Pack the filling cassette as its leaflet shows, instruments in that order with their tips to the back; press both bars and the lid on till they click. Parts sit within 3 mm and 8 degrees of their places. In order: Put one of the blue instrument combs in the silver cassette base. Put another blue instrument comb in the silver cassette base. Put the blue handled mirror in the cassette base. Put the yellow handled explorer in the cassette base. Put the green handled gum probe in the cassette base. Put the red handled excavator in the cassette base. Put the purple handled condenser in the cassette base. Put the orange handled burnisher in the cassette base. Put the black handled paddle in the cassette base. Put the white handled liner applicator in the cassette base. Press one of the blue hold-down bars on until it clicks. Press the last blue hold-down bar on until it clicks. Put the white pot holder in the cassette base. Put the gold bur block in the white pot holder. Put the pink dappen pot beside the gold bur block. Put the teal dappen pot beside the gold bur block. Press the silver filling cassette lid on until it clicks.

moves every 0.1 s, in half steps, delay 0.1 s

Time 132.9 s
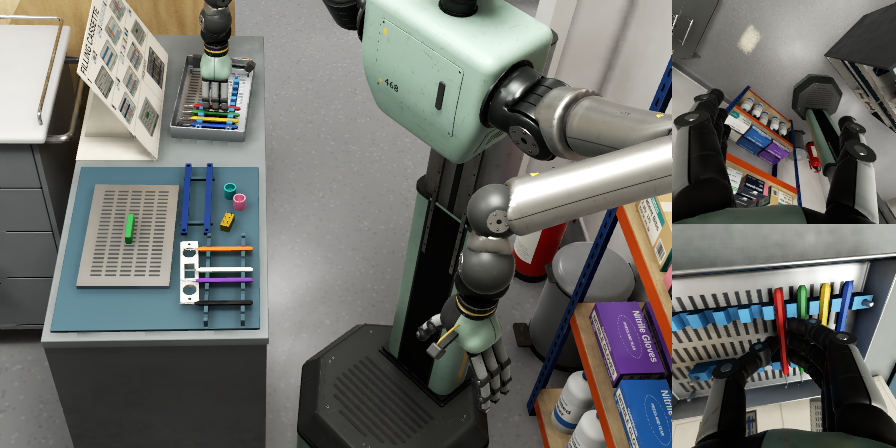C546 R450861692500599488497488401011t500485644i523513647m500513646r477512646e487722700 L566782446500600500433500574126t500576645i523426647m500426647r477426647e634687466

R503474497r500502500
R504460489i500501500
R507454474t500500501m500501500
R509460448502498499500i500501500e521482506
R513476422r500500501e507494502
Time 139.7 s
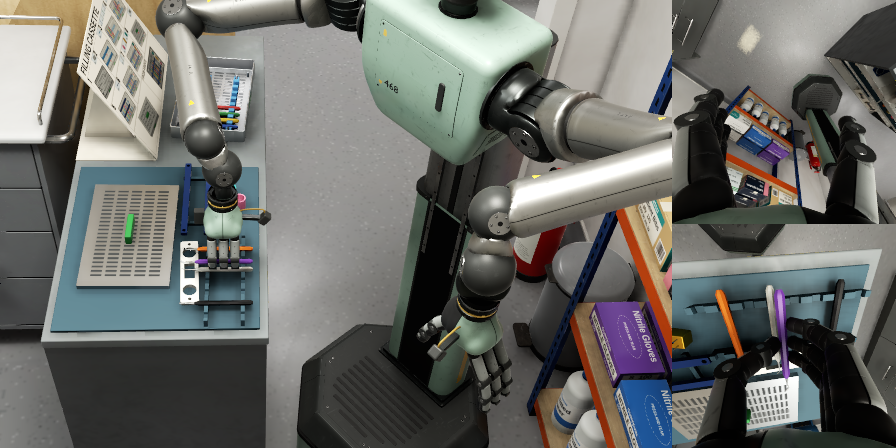C546 R465852559500599488507488401006t500488644i523511646m500511646r477511647e441754633 L567783445500600500433500574126t500576645i523426647m500426647r477426647e635688466

R489496605
R490500607502502499500e520472603
R489500608e529468603
R489500605500502500500e538468601
R490500607e545464601
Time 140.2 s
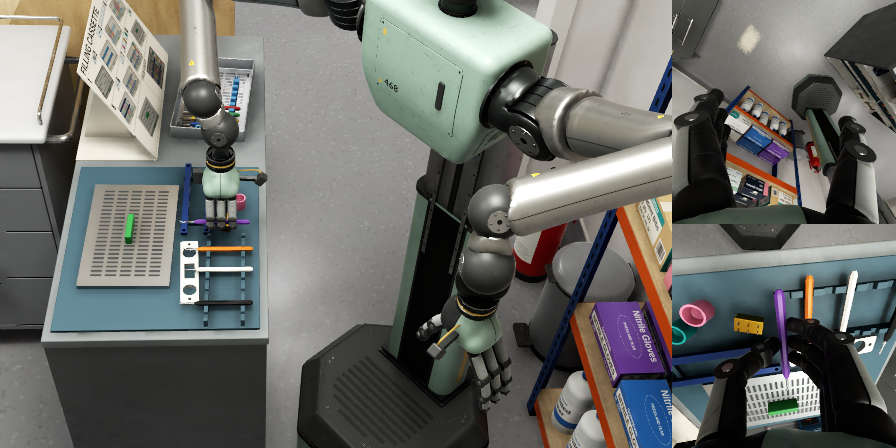C546 R462851588501599488505488401006t500488644i523511646m500511646r477511647e449746661 L566783446500600500433500574126t500576645i523426647m500426647r477426647e634687466

R489500605500502500500
R490500607
R489500605500502500500
R489498608
R489498605500502500500
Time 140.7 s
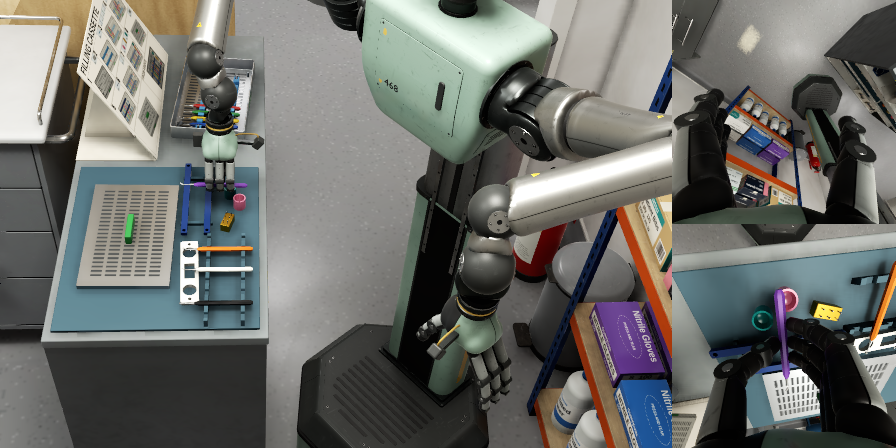C546 R459851616500599488504488401006t500488644i523511646m500511646r477511647e465735685 L566782446500600500433500574126t500576645i523426647m500426647r477426647e634687466

R490500607
R490500607500502500500
R490498607
R492498606500502500500e557464534
R490498604e551470527
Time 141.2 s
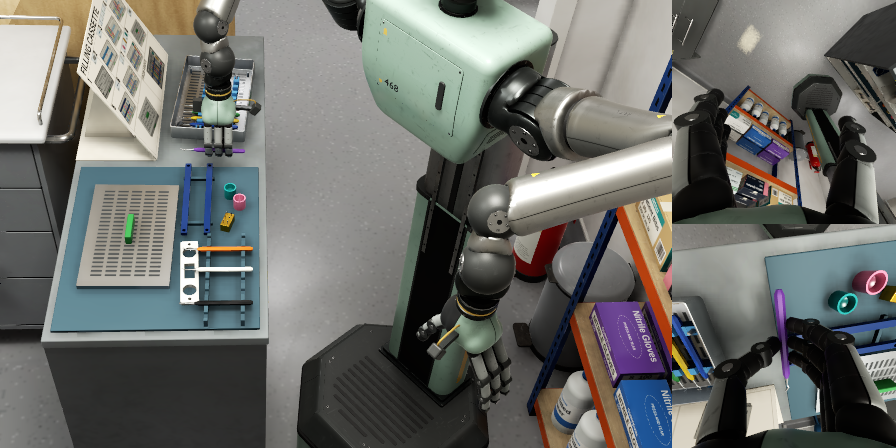C546 R456851645501599488502488401006t500488644i523511646m500511646r477511647e481724697 L566782446500600500433500574126t500576645i523426647m500426647r477426647e634687466

R489498605e546474521
R490500607500502500500e540476516
R490500607
R490498607500502500500
R490498604
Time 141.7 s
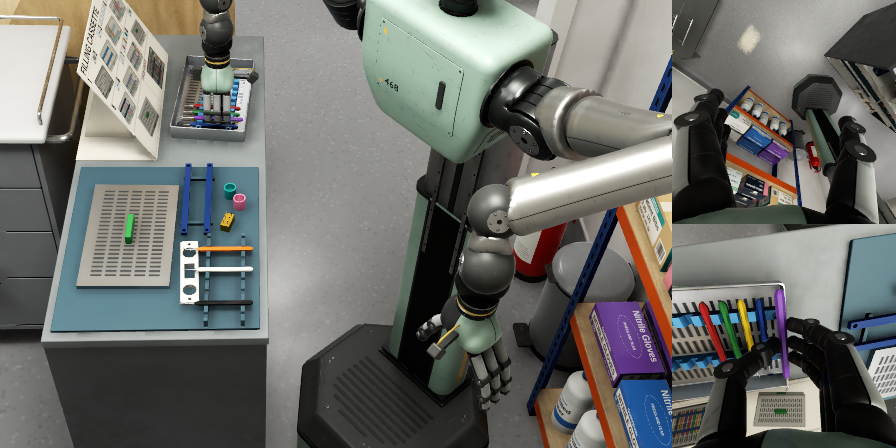C546 R453851673501599488500488401006t500488644i523511646m500511646r477511647e491717701 L566782446500600500433500574126t500576645i523426647m500426647r477426647e634687466

R490498604501502502500
R491500596
R494504583500502500500e505506503
R496510558500502500500
R498516533
